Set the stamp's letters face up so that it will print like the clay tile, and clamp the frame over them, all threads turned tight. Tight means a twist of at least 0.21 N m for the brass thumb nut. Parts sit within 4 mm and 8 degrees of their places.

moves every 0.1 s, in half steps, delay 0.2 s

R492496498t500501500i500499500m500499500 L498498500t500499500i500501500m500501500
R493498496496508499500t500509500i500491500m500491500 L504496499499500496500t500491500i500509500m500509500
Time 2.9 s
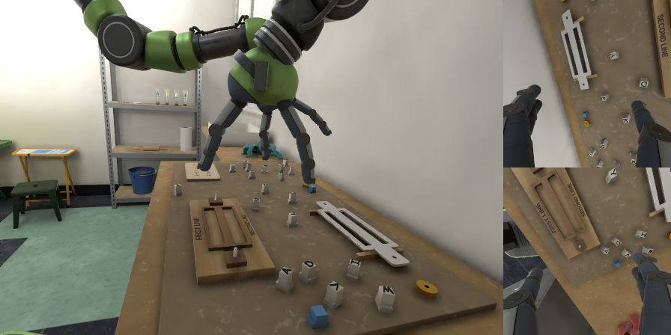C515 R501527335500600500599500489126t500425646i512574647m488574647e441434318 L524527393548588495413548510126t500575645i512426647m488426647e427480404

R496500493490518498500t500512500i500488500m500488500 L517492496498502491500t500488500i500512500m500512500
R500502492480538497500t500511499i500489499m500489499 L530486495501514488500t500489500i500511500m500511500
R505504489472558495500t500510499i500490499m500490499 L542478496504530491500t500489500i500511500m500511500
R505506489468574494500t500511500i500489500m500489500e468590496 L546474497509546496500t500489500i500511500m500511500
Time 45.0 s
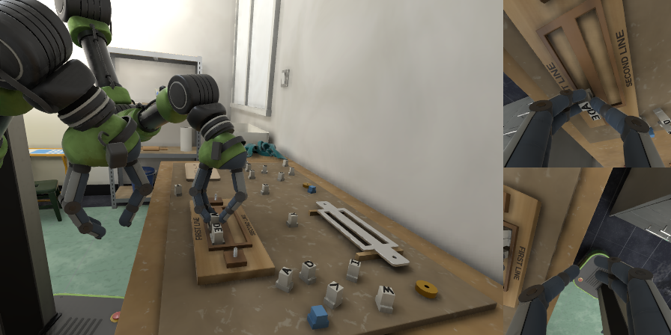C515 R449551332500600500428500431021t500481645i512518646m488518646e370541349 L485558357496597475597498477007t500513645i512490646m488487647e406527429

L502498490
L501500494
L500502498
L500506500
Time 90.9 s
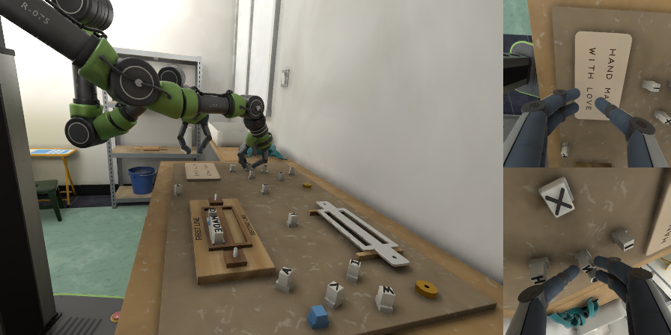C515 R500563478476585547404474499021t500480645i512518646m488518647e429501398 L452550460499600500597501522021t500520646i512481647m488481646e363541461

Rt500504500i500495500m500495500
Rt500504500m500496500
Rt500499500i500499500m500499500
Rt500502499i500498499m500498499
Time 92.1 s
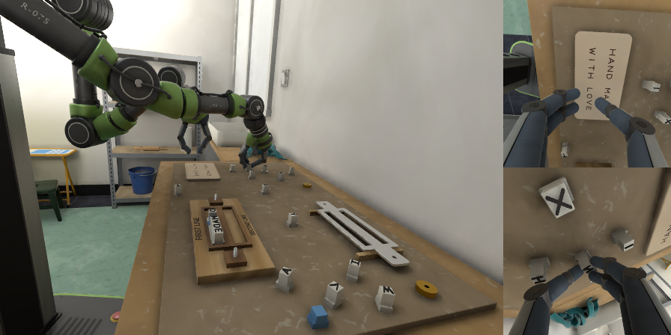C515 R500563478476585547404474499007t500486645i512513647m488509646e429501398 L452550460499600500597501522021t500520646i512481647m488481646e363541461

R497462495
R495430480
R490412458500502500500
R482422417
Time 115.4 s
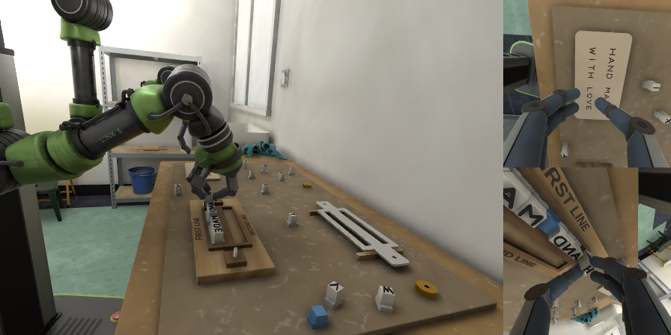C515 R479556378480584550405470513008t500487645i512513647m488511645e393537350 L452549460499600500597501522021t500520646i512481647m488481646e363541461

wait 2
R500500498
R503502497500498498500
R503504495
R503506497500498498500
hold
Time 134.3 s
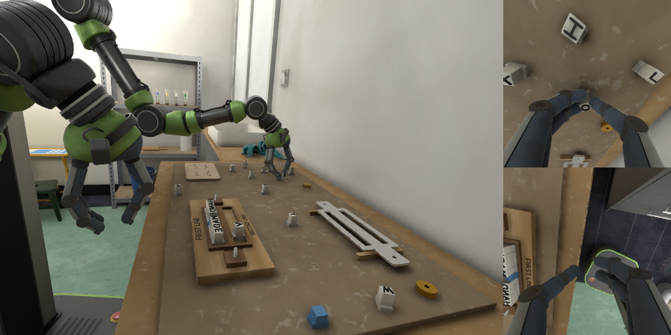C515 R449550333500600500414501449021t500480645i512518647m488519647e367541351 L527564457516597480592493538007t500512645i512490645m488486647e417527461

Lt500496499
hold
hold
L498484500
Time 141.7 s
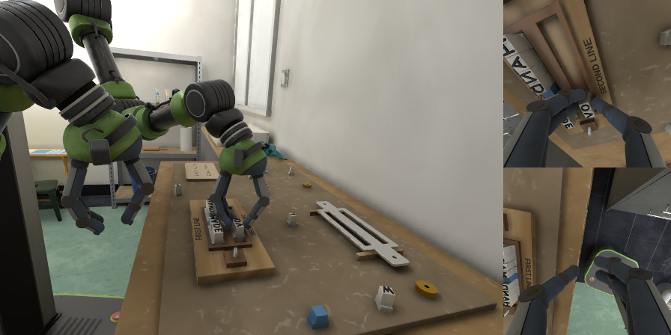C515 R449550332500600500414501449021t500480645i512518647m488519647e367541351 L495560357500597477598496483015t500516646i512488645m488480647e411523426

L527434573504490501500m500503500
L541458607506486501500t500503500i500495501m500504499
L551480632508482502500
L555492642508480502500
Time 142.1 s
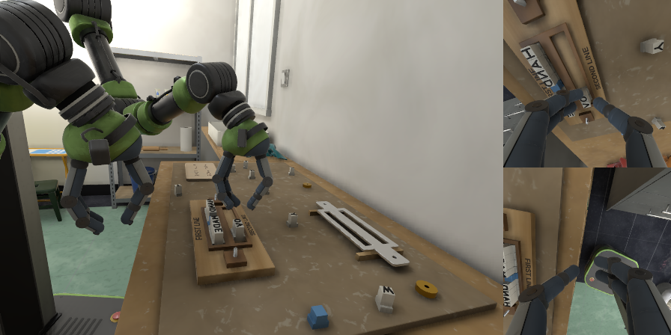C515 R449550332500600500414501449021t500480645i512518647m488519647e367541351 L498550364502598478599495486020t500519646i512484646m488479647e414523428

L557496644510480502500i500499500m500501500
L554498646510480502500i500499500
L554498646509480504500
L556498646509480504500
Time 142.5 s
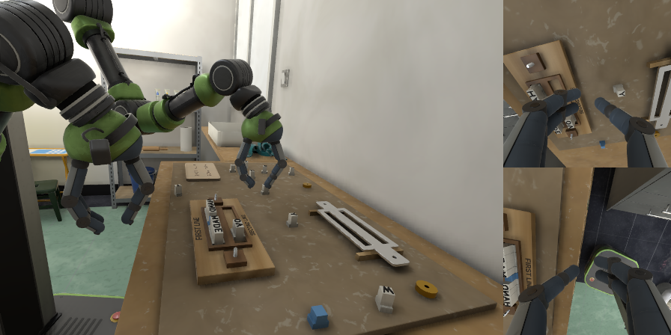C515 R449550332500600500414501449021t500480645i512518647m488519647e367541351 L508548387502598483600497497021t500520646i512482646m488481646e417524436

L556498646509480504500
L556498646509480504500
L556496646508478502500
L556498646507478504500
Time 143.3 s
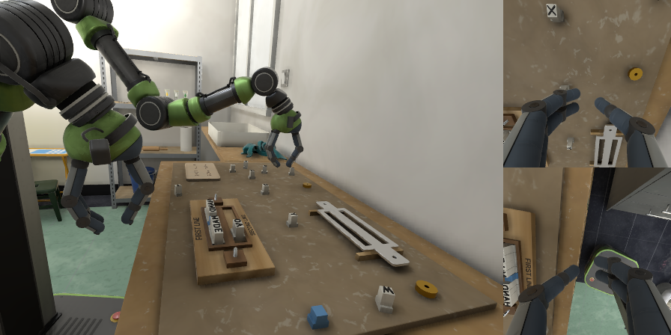C515 R449550333500600500414501449021t500480645i512518647m488519647e367541351 L527548436500600492598502520021t500520646i512482646m488481647e429518451

L555498642507480504500
L551502634507480504500
L540516611505484503500
L530532580505488503500
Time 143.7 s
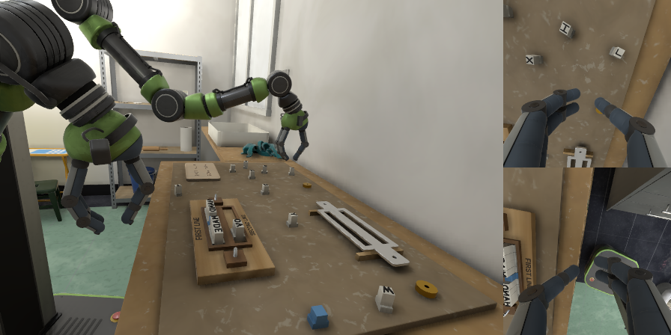C515 R449550333500600500414501449021t500480645i512518647m488519647e367541351 L536548460497600496595504532021t500520646i512482646m488482647e438511460

L515538545
L507536520
L500528506
L498520501500500498500
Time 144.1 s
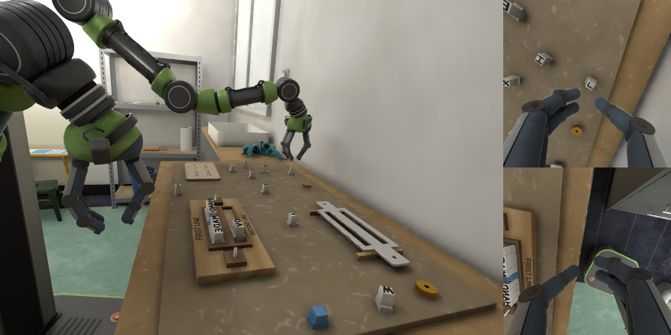C515 R449550333500600500414501449021t500480645i512518647m488519647e367541351 L541553473495600498592505538021t500520646i512482646m488482647e441507463

L498514501
hold
hold
L498500500
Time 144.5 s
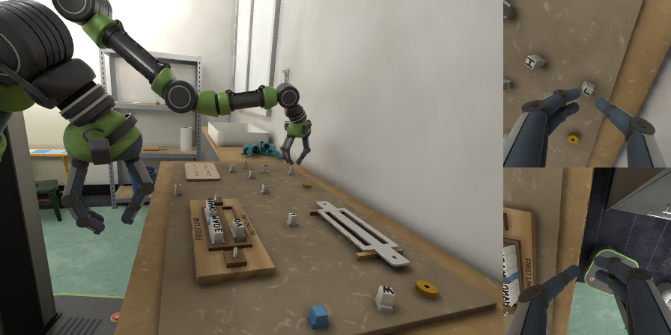C515 R449550333500600500414501449021t500480645i512518647m488519647e367541351 L541557473496600499592504538021t500520646i512482646m488482647e441507464

hold
hold
L496506499500498500500
L497516497500496500500
L497526497
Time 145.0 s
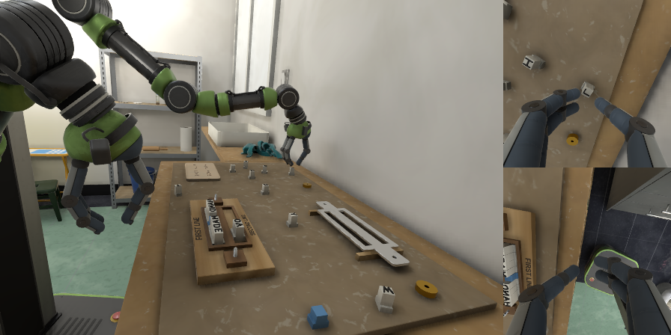C515 R449550333500600500414501449021t500480645i512518647m488519647e367541351 L541558473496600499592504538021t500520646i512482646m488482647e441507464

L496530499
L496526499
L498520500
L498510500
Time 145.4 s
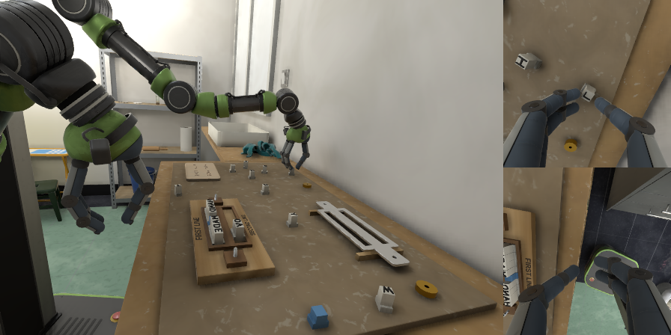C515 R449550333500600500414501449021t500480645i512518647m488519647e367541351 L541562473496600498592505540021t500520646i512482646m488482647e440508463

hold
hold
Lt500495500i500504500m500504500
Lt500494500i500505500m500505500
Lt500494500m500505500
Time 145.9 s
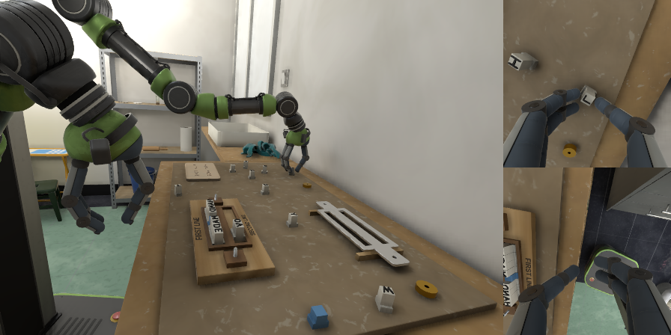C515 R449550333500600500414501449021t500480645i512518647m488519647e367541351 L541564473496600498592504540021t500520646i512482646m488482647e440508463

Lt500495500i500505500m500505500
Lt500497498i500502499m500502499
Lt500496498i500503499m500502499
hold
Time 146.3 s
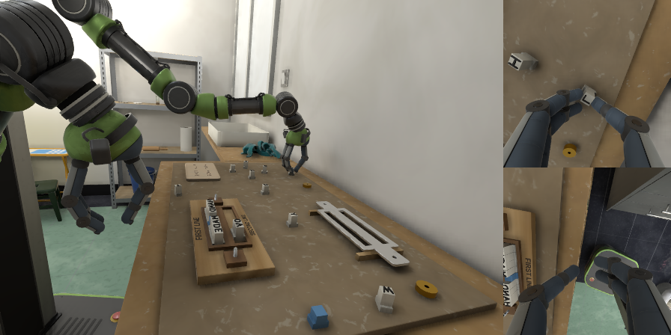C515 R449550333500600500414501449021t500480645i512518647m488519647e367541351 L541564473496600498592504540009t500513646i512486647m488487647e440508463

Lt500496499i500505499m500502500
hold
Li500506498
hold
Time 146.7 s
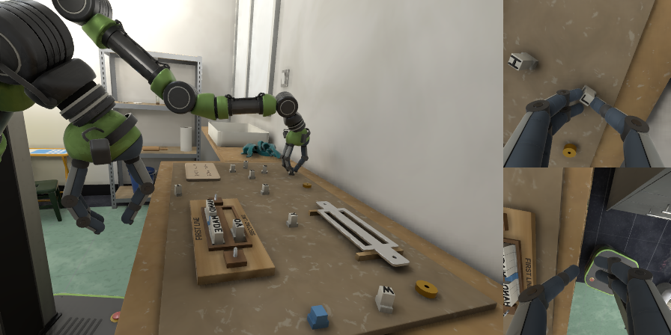C515 R449550333500600500414501449021t500480645i512518647m488519647e367541351 L541564473496600498592504540007t500512645i512486647m488489646e440508463

hold
L498482500
L497462497500496500500
L491430485500486500500
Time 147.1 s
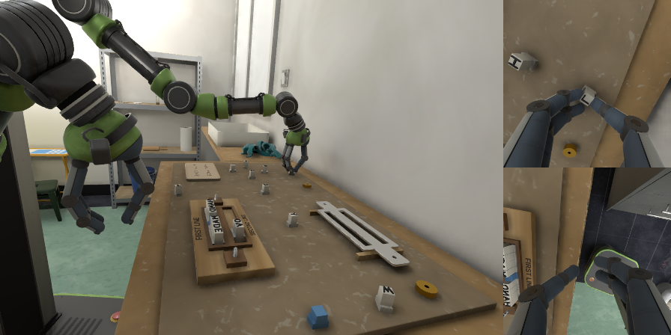C515 R449550333500600500414501449021t500480645i512518647m488519647e367541351 L541564473496600498592504540007t500512645i512486647m488490646e440508463

L484410467500470500500
L466418430500438502500
L450444395499406504500
L440470369499382504500
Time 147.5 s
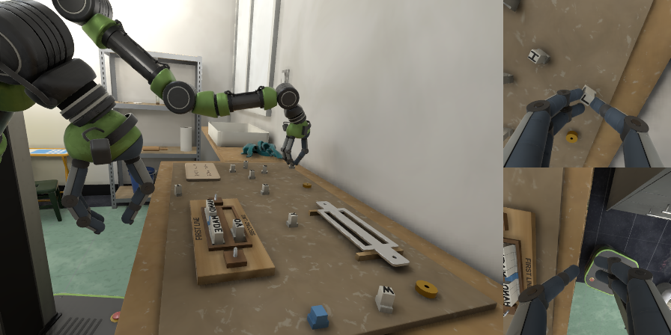C515 R449550333500600500414500449021t500480645i512518647m488519647e367541351 L540553470496600498587504549007t500512645i512486647m488490646e440508460

L439486357500370502500
L452492356497372495500
L469496354495380488500
L499498355485394478500
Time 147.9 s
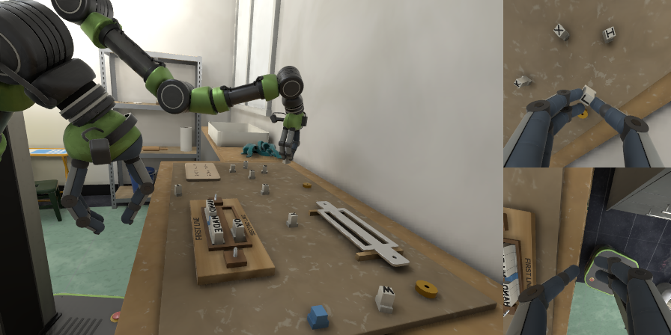C515 R449550333500600500414501449021t500480645i512518647m488519647e367541351 L531548448497600494540507591007t500512645i512486647m488490646e441506447

L526498356477406467500
L537498355466410463500
L535498352455406464500
L521498351445398472500
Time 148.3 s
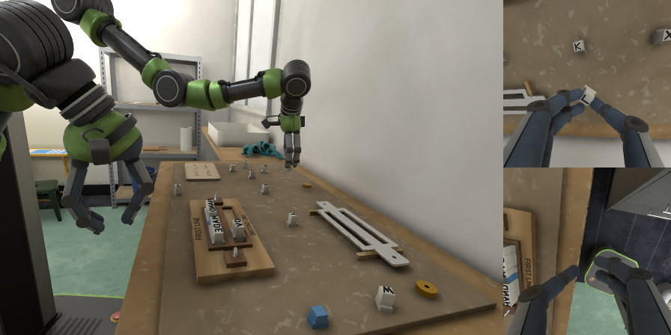C515 R449550332500600500414501449021t500480645i512518647m488519647e367541351 L532548424517598488482515597007t500512645i512486647m488490646e443499437

L503498350440390483500
L482496357437384497500
L461494367439382512500
L436494377444382527500
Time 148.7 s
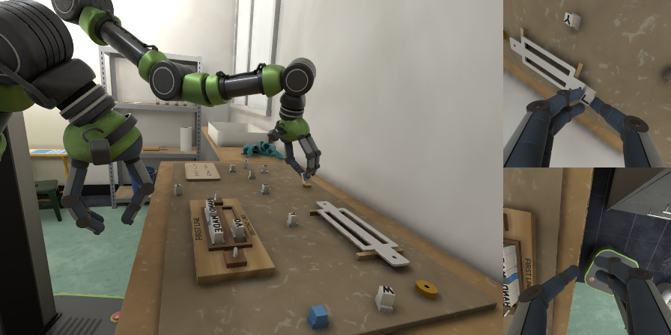C515 R449550332500600500414501449021t500480645i512518647m488519647e367541351 L536548398542588478438546564007t500512645i512486647m488490646e443497430

L413494385451384539500
L392496397463388548500
L374496409474396555500
L361498422488406557500
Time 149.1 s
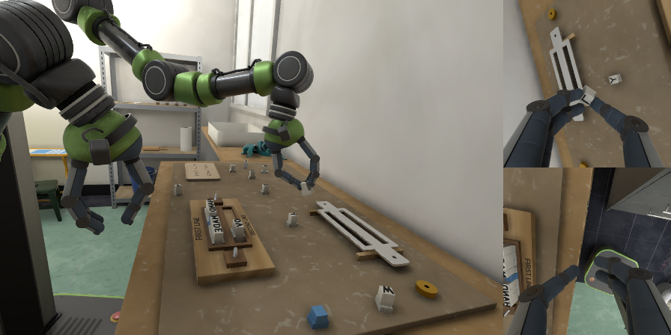C515 R449550332500600500414501449021t500480645i512518647m488519647e367541351 L526547378544588482410544496007t500512645i512486647m488490646e439499425

L357500435499416553500
L370504451509430546500
L391510464514444534500
L429520480513464522500
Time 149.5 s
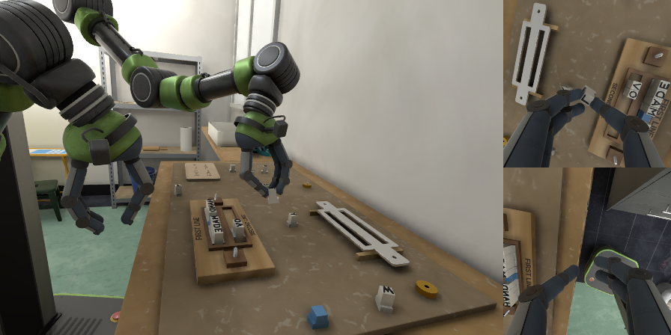C515 R449550332500600500414501449021t500480645i512518647m488519647e367541351 L504547365522597495417516446007t500512645i512486647m488490646e432505421

L463532493507480512500
L486534499
L495532503
L498524501
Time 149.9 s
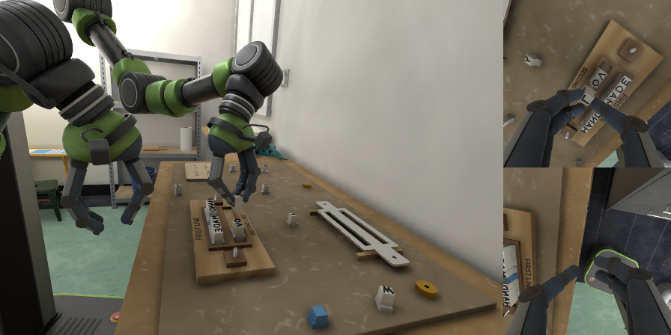C515 R449550332500600500414501449021t500480645i512518647m488519647e367541351 L492551361510599504429510431007t500512645i512486647m488490646e429507419

L500518502
L500512502
L498508501
L498504501
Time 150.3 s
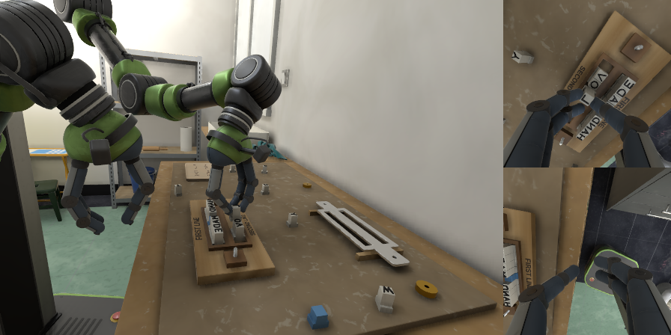C515 R449550332500600500414501449021t500480645i512518647m488519647e367541351 L492555361509599504429509430007t500512645i512486647m488490646e428507420

hold
L500500502
hold
hold
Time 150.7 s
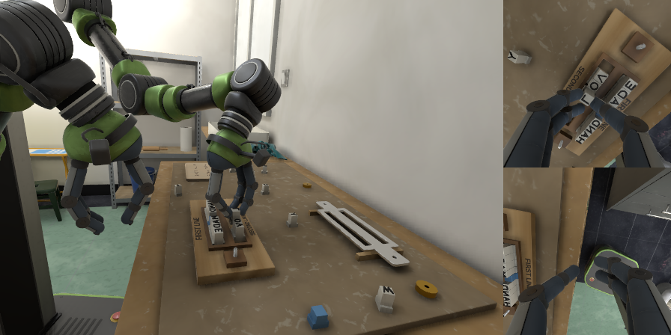C515 R449550332500600500414501449021t500480645i512518647m488519647e367541351 L492557361509599504429510430007t500512645i512486647m488490646e428507420

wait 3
L497500503
L497504503500502498500
L497506503
L498506501
L498508501
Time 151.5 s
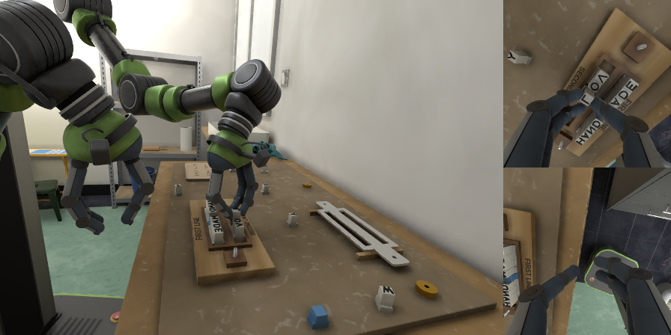C515 R449550332500600500414501449021t500480645i512518647m488519647e367541351 L492557361510599504429510431007t500512645i512486647m488490646e428508420

L498512501
L498510501500502500500
L497508503500504500500
hold
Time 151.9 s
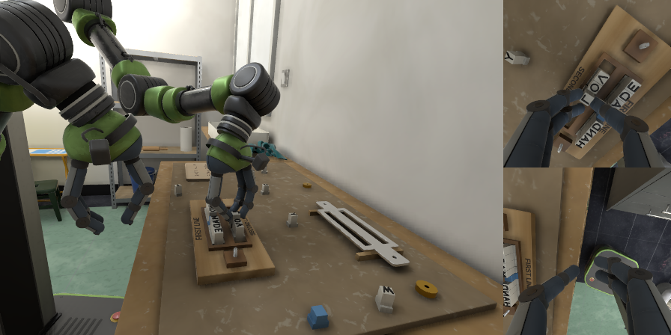C515 R449550332500600500414501449021t500480645i512518647m488519647e367541351 L492559361510599504428510431007t500512645i512486647m488490646e428508420

hold
L498498501500502500500
hold
hold
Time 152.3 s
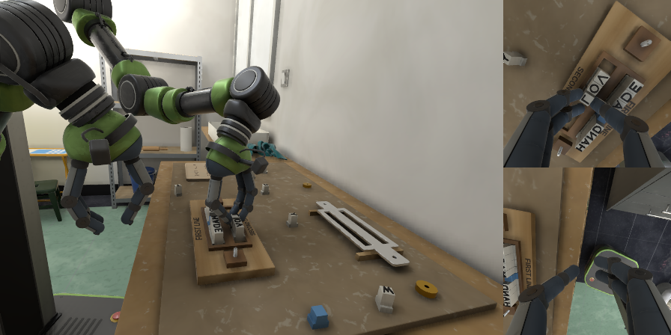C515 R449550332500600500414501449021t500480645i512518647m488519647e367541351 L492560361510599504427510432007t500512645i512486647m488490646e428508420

hold
L498500501t500494498i500509496m500503498
Li500508497
Lt500498499i500502499m500501500
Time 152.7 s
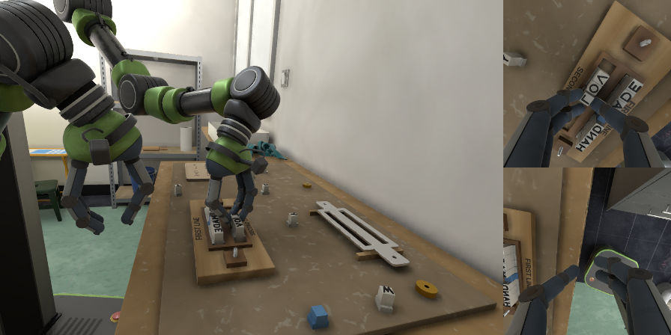C515 R449550332500600500414501449021t500480645i512518647m488519647e367541351 L492560361510599504427510433007t500512645i512486647m488490646e428507420

Lt500501500i500499500m500497501
Lt500503500i500498500m500495501
Lt500504500i500497500m500494501
hold
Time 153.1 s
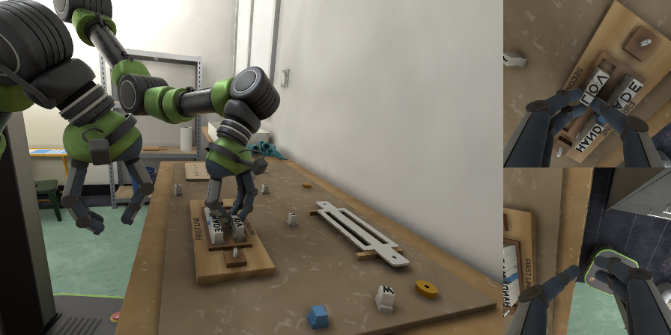C515 R449550332500600500414501449021t500480645i512518647m488519647e367541351 L492560361510599504427510433008t500513645i512485647m488491645e428507420

Li500499500
Lt500502500m500499500
L498500501
hold
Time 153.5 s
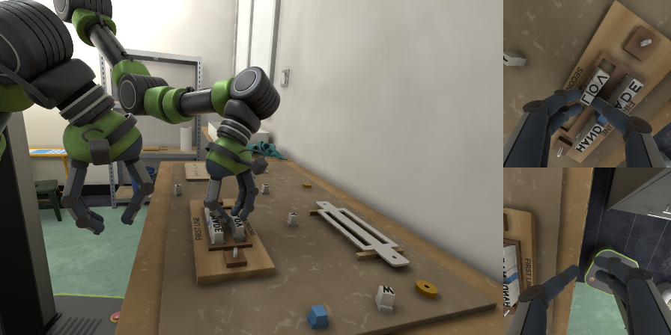C515 R449550332500600500414501449021t500480645i512518647m488519647e367541351 L492560361510599504427510433014t500515645i512483647m488486646e428507420

hold
L497490503t500502501
L497478503500500502500
L500458502497500503500m500499500
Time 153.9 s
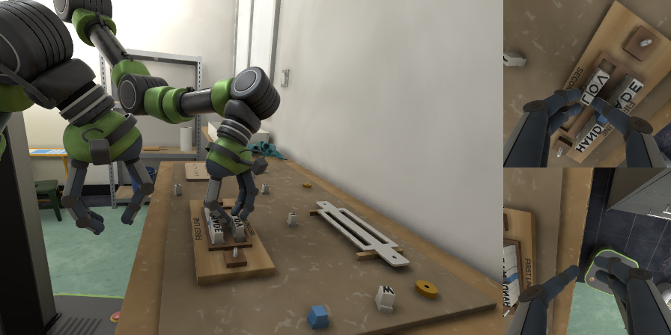C515 R449550332500600500414501449021t500480645i512518647m488519647e367541351 L492560361510599504427510433014t500516645i512483647m488486646e428507420

L501444502496500507500t500503500i500499500m500497500
L501448502495500513500t500502500m500496501
L500460502492500516500
L499478504494500515500
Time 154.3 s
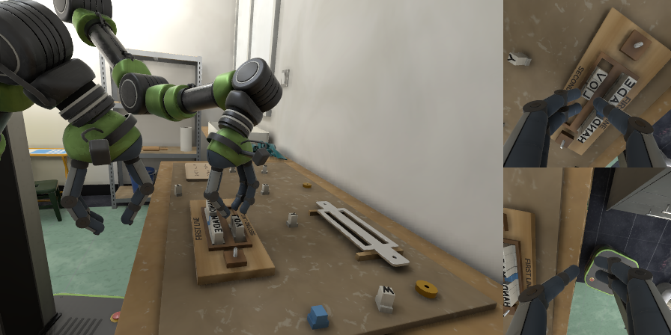C515 R449550332500600500414501449021t500480645i512518647m488519647e367541351 L492553361507600503427507432018t500519645i512482647m488484646e430505419

Lm500499500
hold
hold
hold
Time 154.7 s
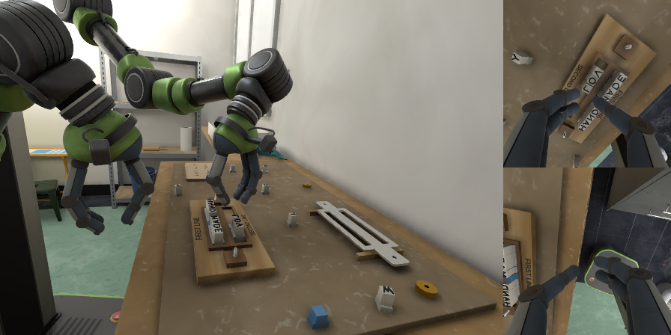C515 R449550332500600500414501449021t500480645i512518647m488519647e367541351 L492550361500600500426500432020t500519645i512482647m488482647e432503420

B500497502
L498498501 B500488508
B500476518
B500464526
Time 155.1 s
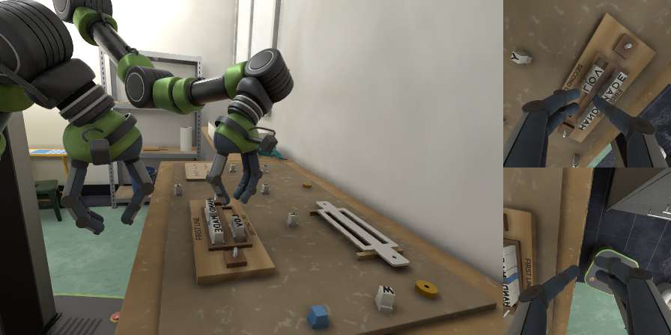C515 R450550332500600500414501449021t500480645i512518647m488519647e367541349 L492550361500600500427499432020t500519645i512482647m488482647e432503418

B500454533
B500447537
B500444540
B500444540
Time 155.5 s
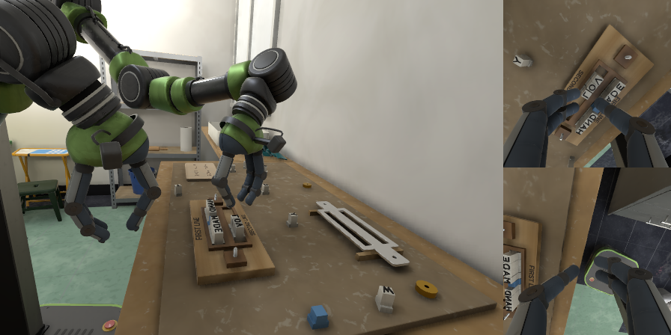C515 R456550324500600500419501442021t500480645i512518647m488519647e373541332 L496550357500600500433499426020t500519645i512482647m488482647e431503407

B501447539
B501453535
B500462528
B500472520
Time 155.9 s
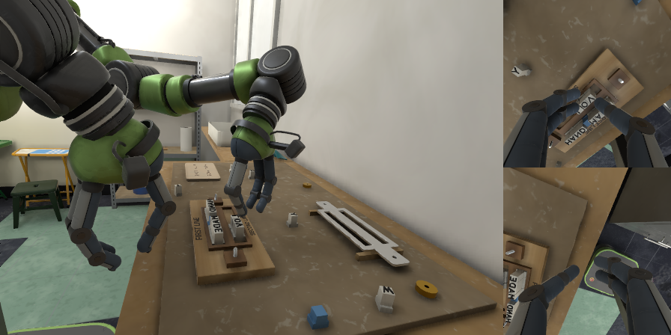C515 R466550313500600501426501432021t500480645i512518647m488519647e382541312 L501550350500600500442500418020t500519645i512482647m488482647e431503394

B500484511
hold
hold
hold
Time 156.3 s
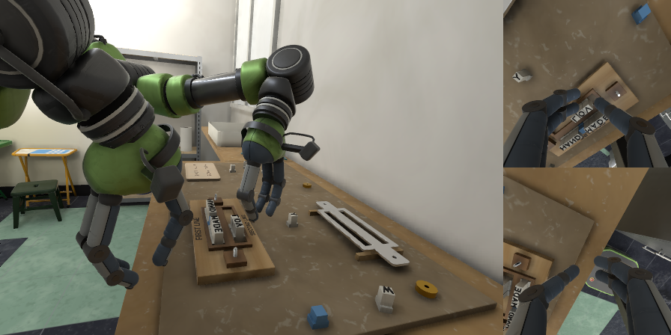C515 R470550309500600501430501428021t500480645i512518647m488519647e385541305 L504550348500600500446500416020t500519645i512482647m488482647e431503389

hold
hold
hold
hold
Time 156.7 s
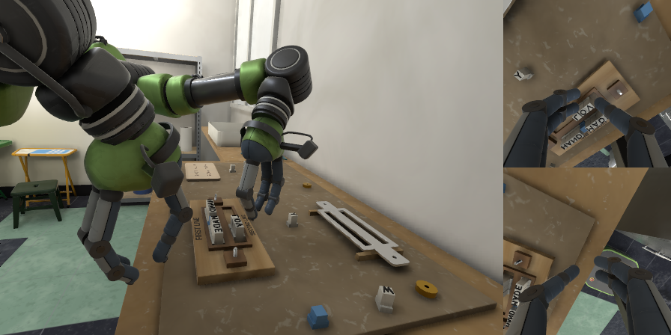C515 R470550310500600500430501429021t500480645i512518647m488519647e385541306 L504550349500600500446499416020t500519645i512482647m488482647e431503389

hold
hold
hold
hold
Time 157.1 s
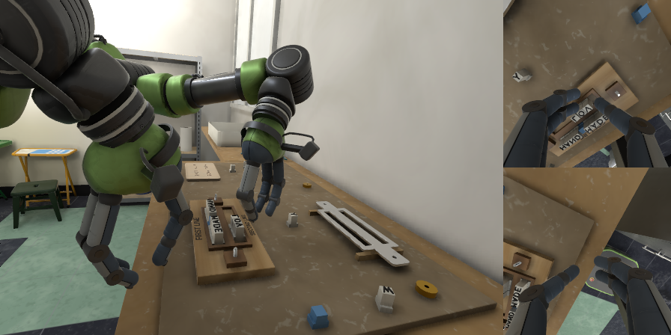C515 R470550309500600501430501429021t500480645i512518647m488519647e385541305 L504550348500600500446500416020t500519645i512482647m488482647e431503389

hold
L500498516499496498500
L503498538499490496500
L507500572498482493500
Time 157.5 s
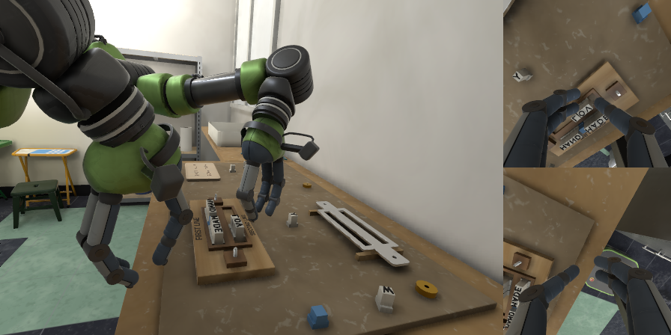C515 R470550309500600501430501429021t500480645i512518647m488519647e385541305 L504550348500600500447500415020t500519645i512482647m488482647e431503389

L510500601496474493500
L512500631496468491500
L512500647496464491500
L510500657498464491500
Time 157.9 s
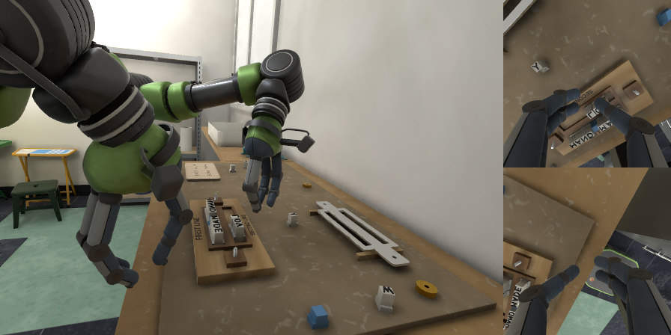C515 R470550309500600501430501429021t500480645i512518647m488519647e385541305 L506550363504600498458500409020t500519645i512482647m488482647e427510398

L507498661498464491500
L505498662500466494500
L502500663500468494500
L500500663501470496500
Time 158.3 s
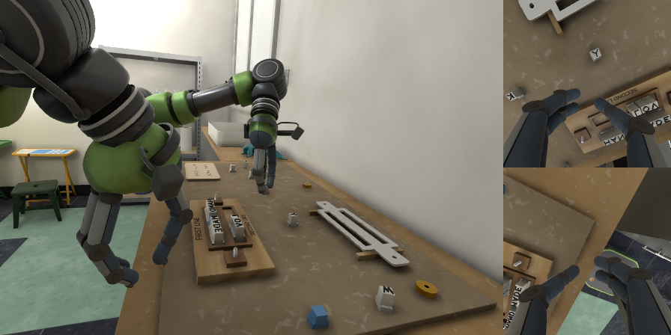C515 R470550309500600501430501429021t500480645i512518647m488519647e385541305 L508550389509600498478500403020t500519645i512482647m488482647e423516410

L498500662503470497500
L497500660503472497500
L495500662503472497500
L491502661502472499500
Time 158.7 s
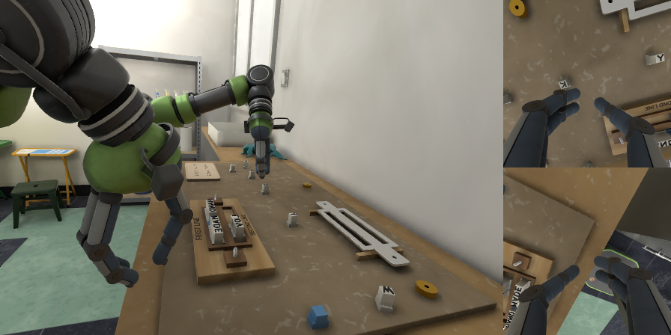C515 R470550309500600501430501429021t500480645i512518647m488519647e385541305 L508550416512599500495501400020t500519645i512482647m488482647e420518421

L489502660504474501500
L485502659503476503500
L482500661505476503500
L479502660503476505500
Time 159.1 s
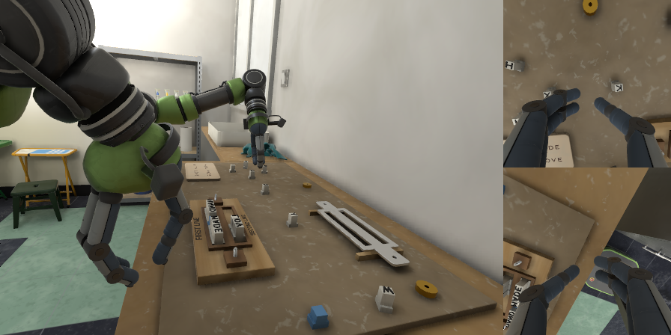C515 R470550309500600500430501429021t500480645i512518647m488519647e385541305 L507551443512599503510502401020t500519645i512482647m488482647e419516432

L475502659503478505500
L469502655502480509500
L465502646501482511500
L460506620499488512500
